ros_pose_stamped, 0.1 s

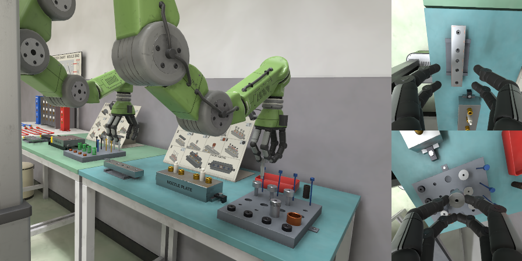R 529 -253 139, 1 -1 -100, 95 -31 1, 21, tips 18 -18 146, 18 19 146, -18 5 142, -18 -5 142. L 431 336 129, 0 0 -100, 100 0 0, 60, tips 18 38 147, 18 -38 147, -18 -38 147, -18 38 147. Base. Camera -198 -546 299, 78 62 -12, 63 -78 6
right_pose: {position: {x: 0.5289, y: -0.2528, z: 0.1388}, orientation: {x: 0.809, y: 0.587, z: 0.000, w: 0.006}}
right_gripper: {position: 0.0215}
right_thumb: {thumb_x: 0.0184, thumb_y: -0.0182, thumb_z: 0.1459}
right_index: {index_x: 0.0184, index_y: 0.0193, index_z: 0.1461}
right_middle: {middle_x: -0.0184, middle_y: 0.0051, middle_z: 0.1418}
right_ring: {ring_x: -0.0184, ring_y: -0.0053, ring_z: 0.1417}
left_pose: {position: {x: 0.4313, y: 0.3356, z: 0.1292}, orientation: {x: 0.707, y: 0.708, z: 0.000, w: 0.001}}
left_gripper: {position: 0.0599}
left_thumb: {thumb_x: 0.0184, thumb_y: 0.0379, thumb_z: 0.1469}
left_index: {index_x: 0.0184, index_y: -0.0380, index_z: 0.1465}
left_middle: {middle_x: -0.0184, middle_y: -0.0380, middle_z: 0.1465}
left_ring: {ring_x: -0.0184, ring_y: 0.0380, ring_z: 0.1466}
base: {forward: 0.0000, left: 0.0000, turn_left: 0.000}

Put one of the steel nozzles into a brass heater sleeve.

right_pose: {position: {x: 0.5174, y: -0.1999, z: 0.1379}, orientation: {x: 0.780, y: 0.625, z: -0.001, w: 0.001}}
right_gripper: {position: 0.0068}
right_thumb: {thumb_x: 0.0183, thumb_y: 0.0047, thumb_z: 0.1360}
right_index: {index_x: 0.0184, index_y: -0.0124, index_z: 0.1306}
right_middle: {middle_x: -0.0184, middle_y: -0.0116, middle_z: 0.1328}
right_ring: {ring_x: -0.0184, ring_y: 0.0115, ring_z: 0.1329}
left_pose: {position: {x: 0.4312, y: 0.3356, z: 0.1293}, orientation: {x: 0.707, y: 0.708, z: 0.000, w: 0.002}}
left_gripper: {position: 0.0602}
left_thumb: {thumb_x: 0.0184, thumb_y: 0.0382, thumb_z: 0.1469}
left_index: {index_x: 0.0184, index_y: -0.0378, index_z: 0.1471}
left_middle: {middle_x: -0.0184, middle_y: -0.0378, middle_z: 0.1471}
left_ring: {ring_x: -0.0184, ring_y: 0.0376, ring_z: 0.1471}
